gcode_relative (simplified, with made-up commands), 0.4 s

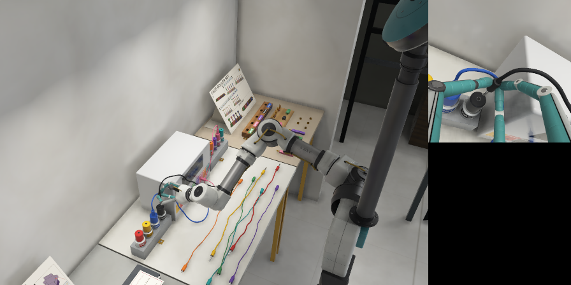R 795 -22 1060, 85 -15 -51, -14 -99 5, 6, tips 0 -19 198, 3 3 200, -4 2 200. Base. Camera -9 978 2341, 37 -69 -62, -88 -47 0

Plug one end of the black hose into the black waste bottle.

G91 G1 X0.0 Y0.0 Z0.0 A0.0 B0.0 C0.0 S25.0
